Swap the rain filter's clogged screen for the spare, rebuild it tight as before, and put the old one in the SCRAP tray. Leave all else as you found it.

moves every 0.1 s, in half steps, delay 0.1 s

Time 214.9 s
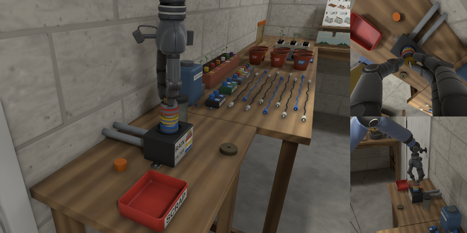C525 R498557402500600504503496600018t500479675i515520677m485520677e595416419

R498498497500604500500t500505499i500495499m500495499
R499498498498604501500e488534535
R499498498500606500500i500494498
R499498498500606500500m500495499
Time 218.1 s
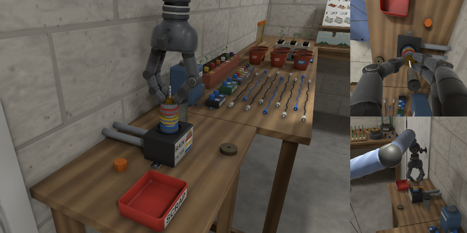C525 R498557402496600501408496539017t500480675i515519677m485520677e595455455

R502498499500470500500t500499500i500501500m500501500e511464484
R502498499500442500500t500498500i500502500m500503500
R500498500502416499500t500496500i500503500m500504500e510482494
R498498501502406499500m500504500
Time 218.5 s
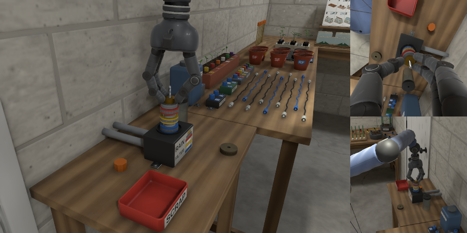C525 R499557403496600500400496499022t500477675i515522678m485522677e597448452

R498498501500406500500t500498500i500502499e508482493
R498498501500406500500
R500496500503404501500t500499500i500502500m500502500
R496496498503404501500t500498500e500480484
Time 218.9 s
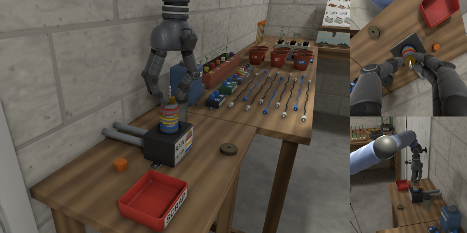C525 R498557403497600497419496441026t500475675i515524677m485524678e598444450

R496498498500404500500t500498501i500502501
R496496498500404500500t500498501
R497498499502408499500
R497498495502412499500
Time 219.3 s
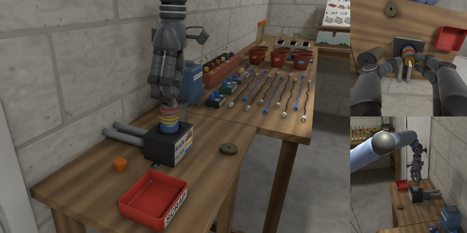C525 R498557404499600496479496402030t500473676i515526678m485526678e597439446

R497498495503416501500t500499500
R497496495501412502500i500501500
R498498497500406500500e490474471
R497498495502402499500
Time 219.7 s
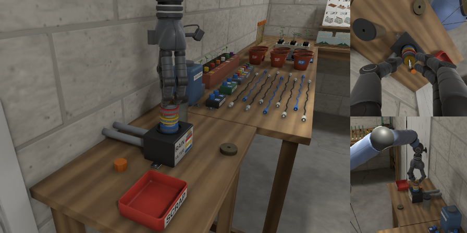C525 R497557403501600496543496410031t500472676i515526678m485526678e596434440

R499496494503400501500
R500498493503398501500e491468461
R501496495502398499500
R500496493502400499500
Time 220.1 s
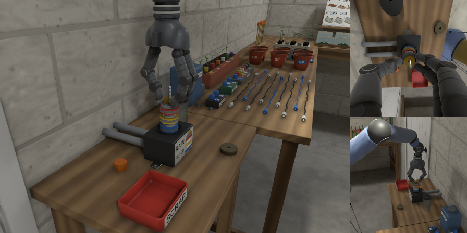C525 R497557403504600499593496465032t500472676i515527678m485526678e594427431

R499498494500400500500e496470458
R501498495500398500500
R503496493501396502500
R503496493503394501500e500468458
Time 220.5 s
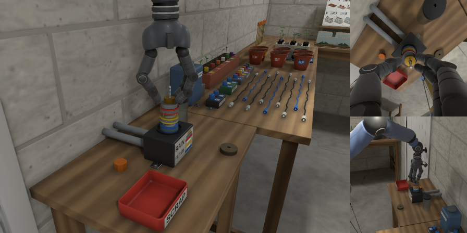C525 R497557402504600501592496539032t500472676i515527678m485526678e594419422

R504498495502394499500
R502496496502394499500e503470459
R503498498500394500500
R505498497500394500500
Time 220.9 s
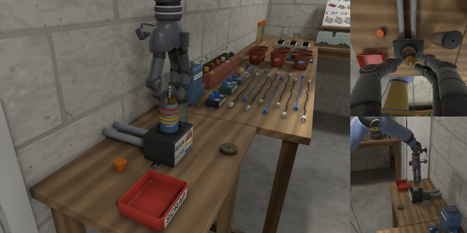C525 R497557401501600504536496593032t500472676i515527678m485526678e595412412

R504498500500396500500e506476464
R504498500503400501500
R503496498503430501500
R501496497500470500500
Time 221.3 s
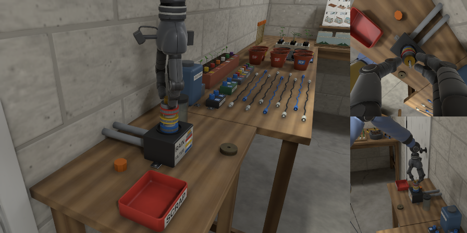C525 R498557402498600504463495593032t500472676i515527678m485526678e597407404

hold
hold
R500498496500502500500t500501500i500499500m500499500e497508514
R501498495500506500500t500510500i500490500m500491500e497512525
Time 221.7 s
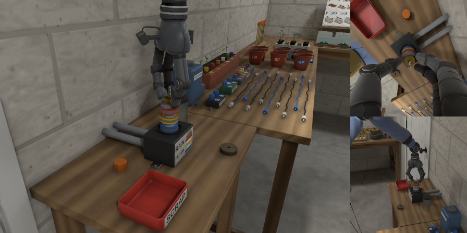C525 R498557402498600503457496590032t500472676i515527678m485526678e597407406

R501498497500512500500t500512500i500488500m500489500e498522539
R499498498500524500500t500508500i500493500m500493500e498534555
R498498497500554500500t500501498i500498498m500500499e494542560
R498498497500582500500t500508495i500493496m500495497
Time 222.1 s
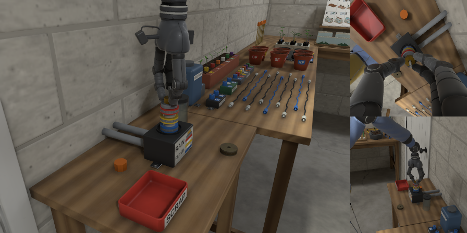C525 R498557402498600504470496595018t500479677i515521679m485519678e597413416

R497500495500596500500t500516492i500487494m500489495
R497498495500600500500t500517492m500488495
R498496497500602500500t500518493i500485495m500487496e487532533
R498496497498602501500
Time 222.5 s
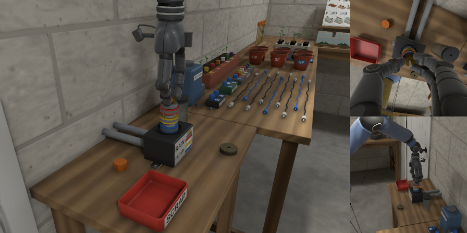C525 R497557402501600504541496591016t500481675i515520677m485518677e595420423

R498496497498600501500
R499496498499600498500m500487495e490534534
R499496498499602498500
R499496498500602500500e495536535
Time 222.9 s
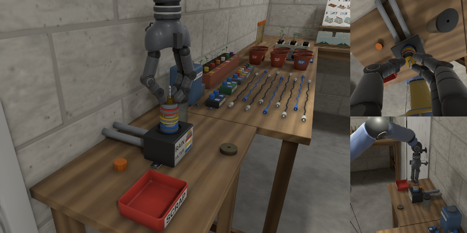C525 R497557402504600501593496538015t500481675i515520677m485518677e593427431

R500496500500600500500
R500496500498602501500e498538536
R500498500498602501500
R502496499500596500500
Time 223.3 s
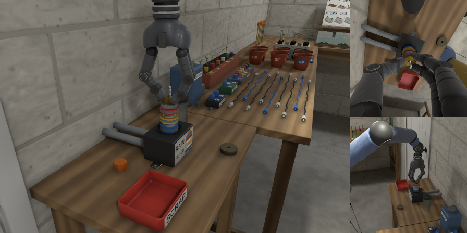C525 R497557403503600498593496463015t500481676i515519677m485518677e594435440

R502496499500588500500e502524522
R501498497500584500500e505514516
R502496499498588501500
R502496499498594501500e506532529
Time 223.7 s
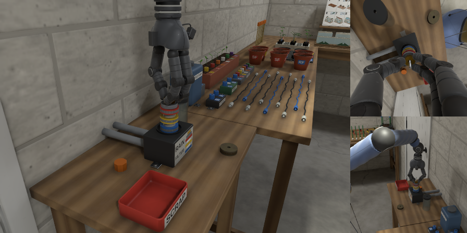C525 R497557403502600497550497413015t500481676i515519677m485518677e596440445

R503496498497596499500
R503496498499598498500e504530526
R502496496500596500500
R502496496500596500500t500513494i500489496m500490496e503528521
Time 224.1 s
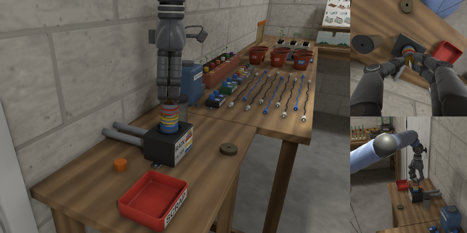C525 R498557403499600496480496402015t500481676i515519678m485518677e597446450

R502496496498594501500t500513495i500490497m500491497
R502496496498594501500t500515494i500488496m500489496e501524518
R499498498500476500500t500516493m500488495
hold
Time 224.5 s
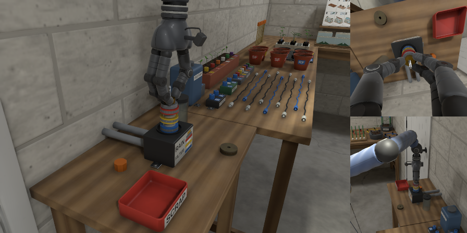C525 R498557403497600497427496432016t500481676i515519678m485519677e597449453

Ri500487495m500488496
hold
hold
Rt500510496i500491497m500494498
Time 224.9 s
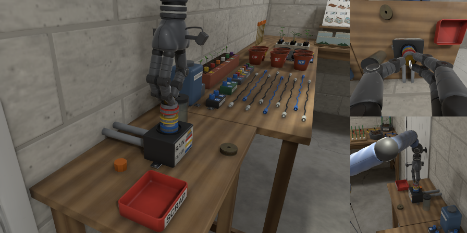C525 R498557404498600496448496414016t500480675i515521678m485517677e597448452

Rt500502499i500498499m500498499
Rt500499500i500501500m500501500
Rt500498500i500502500m500502500
Rt500497500i500503500m500504500
Rt500495500i500505500m500506500
Rt500484501i500515500m500517501
Rt500478501i500521500m500524501
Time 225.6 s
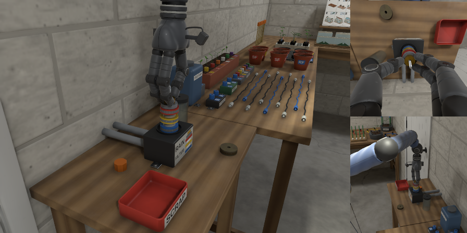C525 R498557403498600496449496414025t500476676i515525678m485522677e597448452

Rt500481501i500518500
hold
hold
hold
